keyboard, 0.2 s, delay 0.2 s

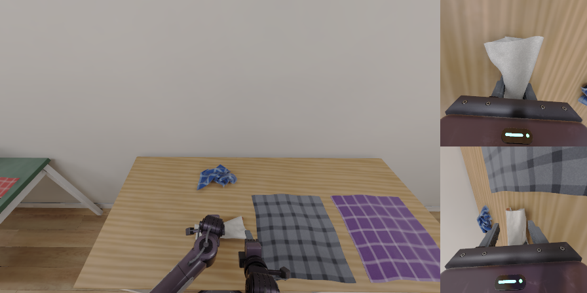R 106 707 185, 0 71 71, 0 71 -71, 62. L -26 789 245, 0 98 22, 0 -22 98, 31. Base. Head 0 45. Camera 1635, 0 71 71, 100 0 0

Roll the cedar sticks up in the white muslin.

R> d7 r1 w4 k4 x3 L> r2 w1 i5 x3
